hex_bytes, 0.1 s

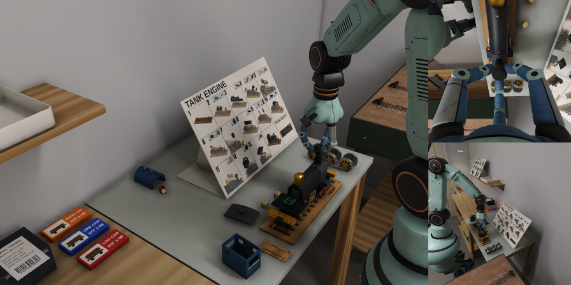R 258 585 919, 1 100 0, -34 0 94, 22, tips 0 -19 146, 16 9 146, -16 9 146. Base. Camera 744, -2 52 85, 100 3 0

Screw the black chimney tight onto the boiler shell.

7FB8018027F1803A91F3B800800800800800800800800800800800800
